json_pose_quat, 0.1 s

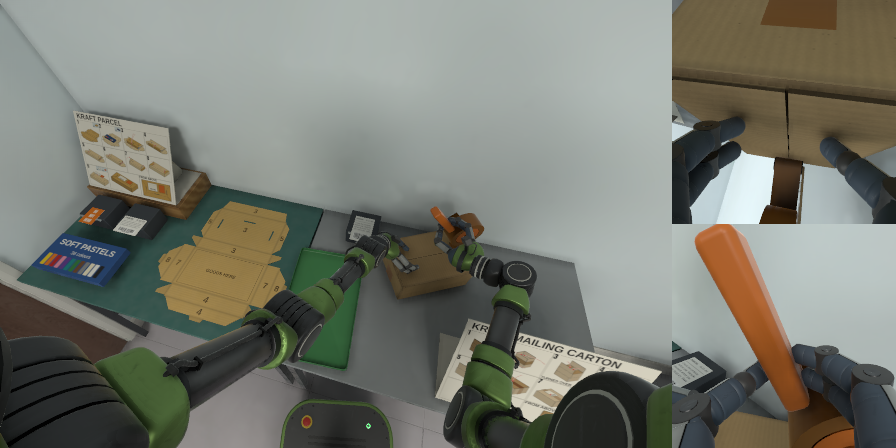R 629 -298 293, 96 25 -11, 27 -89 37, 17, tips 0 -17 144, 12 14 145, -12 20 146. L 613 -218 124, 6 -72 -69, 98 17 -10, 63, tips 0 39 145, 12 -40 146, -12 -43 146. Base. Camera 105 3 993, 59 3 -81, 6 -100 0
{"right": {"position": [0.629, -0.298, 0.293], "rotation": [0.043, 0.707, 0.233, 0.666], "gripper": 0.017, "thumb": [0.000, -0.017, 0.144], "index": [0.012, 0.014, 0.145], "middle": [-0.012, 0.020, 0.146]}, "left": {"position": [0.613, -0.218, 0.124], "rotation": [0.270, 0.577, 0.715, -0.287], "gripper": 0.063, "thumb": [0.000, 0.039, 0.145], "index": [0.012, -0.040, 0.146], "middle": [-0.012, -0.043, 0.146]}, "base": [0.000, 0.000, 0.000]}

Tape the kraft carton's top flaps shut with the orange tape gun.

{"right": {"position": [0.622, -0.272, 0.289], "rotation": [0.043, 0.707, 0.234, 0.666], "gripper": 0.002, "thumb": [0.000, 0.008, 0.132], "index": [0.012, -0.004, 0.137], "middle": [-0.012, -0.008, 0.134]}, "left": {"position": [0.609, -0.209, 0.124], "rotation": [0.265, 0.577, 0.717, -0.286], "gripper": 0.078, "thumb": [0.000, 0.050, 0.146], "index": [0.012, -0.048, 0.147], "middle": [-0.012, -0.044, 0.146]}}
